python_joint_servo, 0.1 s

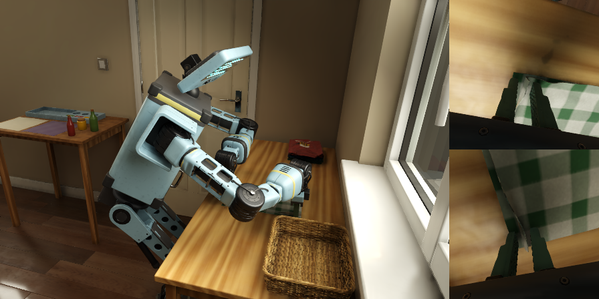R joints 86 34 -63 90 65 -88 65, 559 -181 789, 7 12 -99, 28 95 14, 18. L joints 102 -10 -101 105 74 -94 99, 274 -94 789, 4 13 -99, 30 94 13, 18. Torso joints 388. Base. Camera 198 -1312 1508, 5 93 -37, 100 -4 3
right.servo_j([1.493, 0.598, -1.098, 1.577, 1.132, -1.544, 1.130])
right.gripper.move(0.018)
left.servo_j([1.786, -0.171, -1.766, 1.828, 1.284, -1.637, 1.725])
left.gripper.move(0.018)
torso.move(0.388)
base.move(0.000, 0.000, 0.000)

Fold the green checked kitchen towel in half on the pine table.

right.servo_j([1.507, 0.596, -1.111, 1.576, 1.123, -1.575, 1.137])
left.servo_j([1.792, -0.165, -1.764, 1.834, 1.284, -1.600, 1.723])
torso.move(0.387)
